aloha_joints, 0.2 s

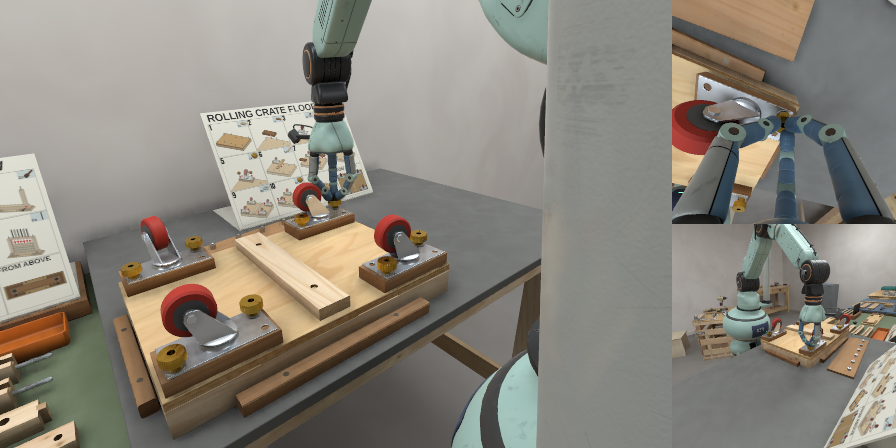R joints 14 38 85 2 49 80, 537 -142 109, 0 0 -100, -10 -99 0, 6, tips 0 -13 147, 9 5 146, -7 9 146. Torso joints 277. Base. Camera -81 286 352, 76 -53 -39, -59 -81 -5
[0.251, 0.666, 1.485, 0.038, 0.860, 1.402, 0.05, 0.000, -0.013, 0.147, 0.009, 0.005, 0.146, -0.007, 0.009, 0.146, 0.277, 0.000, 0.000, 0.000]

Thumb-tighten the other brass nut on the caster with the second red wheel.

[0.250, 0.673, 1.490, 0.039, 0.849, 1.689, 0.09, 0.000, -0.012, 0.146, 0.011, 0.012, 0.148, -0.016, 0.005, 0.148, 0.277, 0.000, 0.000, 0.000]
